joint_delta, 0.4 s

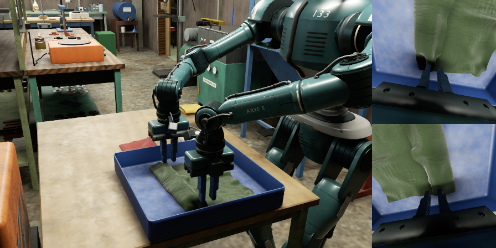R joints 62 16 -75 70 63 -88 -35, 520 -73 45, -1 -1 -100, 100 -6 -1, 18. L joints 81 28 -106 79 86 -69 -43, 516 151 46, 1 0 -100, -100 8 -1, 18. Torso joints 439. Base. Camera 891 757 518, -43 -83 -37, -89 45 2

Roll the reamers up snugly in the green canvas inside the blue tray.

R493498497492495510496500 L490498498493494508498500 B500500500
